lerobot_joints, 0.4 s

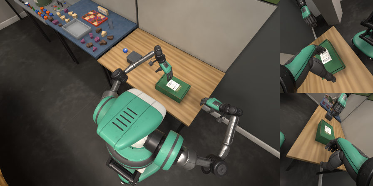R joints 35 60 -5 100 101 -87 -50, 484 -305 152, 7 13 -99, 34 93 15, 52, tips 15 14 125, 21 80 125, 4 80 125, -13 81 121, -27 83 109. L joints 86 26 -50 79 91 -101 -44, 537 77 213, 0 16 -99, 9 98 16, 96, tips 15 12 123, 21 -106 124, 4 -106 126, -13 -107 122, -28 -105 102. Torso joints 206. Base. Camera -89 -154 1124, 39 29 -88, 54 -84 -4
{"right_j1.pos": 35.4, "right_j2.pos": 59.9, "right_j3.pos": -5.3, "right_j4.pos": 100.0, "right_j5.pos": 101.4, "right_j6.pos": -86.8, "right_j7.pos": -50.0, "right_grip.pos": 54, "right_thumb_x.pos": 14.9, "right_thumb_y.pos": 13.5, "right_thumb_z.pos": 124.6, "right_index_x.pos": 21.0, "right_index_y.pos": 80.1, "right_index_z.pos": 125.3, "right_middle_x.pos": 3.9, "right_middle_y.pos": 80.1, "right_middle_z.pos": 125.4, "right_ring_x.pos": -12.6, "right_ring_y.pos": 81.2, "right_ring_z.pos": 121.2, "right_little_x.pos": -27.1, "right_little_y.pos": 83.3, "right_little_z.pos": 109.4, "left_j1.pos": 85.8, "left_j2.pos": 25.5, "left_j3.pos": -50.4, "left_j4.pos": 78.7, "left_j5.pos": 90.9, "left_j6.pos": -100.8, "left_j7.pos": -44.3, "left_grip.pos": 100, "left_thumb_x.pos": 14.8, "left_thumb_y.pos": 12.1, "left_thumb_z.pos": 123.0, "left_index_x.pos": 21.3, "left_index_y.pos": -105.5, "left_index_z.pos": 124.0, "left_middle_x.pos": 3.9, "left_middle_y.pos": -106.2, "left_middle_z.pos": 125.6, "left_ring_x.pos": -12.8, "left_ring_y.pos": -106.7, "left_ring_z.pos": 121.9, "left_little_x.pos": -28.1, "left_little_y.pos": -104.5, "left_little_z.pos": 102.1, "t1.pos": 206.1, "forward.pos": 0.0, "left.pos": 0.0, "turn_left.pos": 0.0}

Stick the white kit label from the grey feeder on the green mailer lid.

{"done": true}
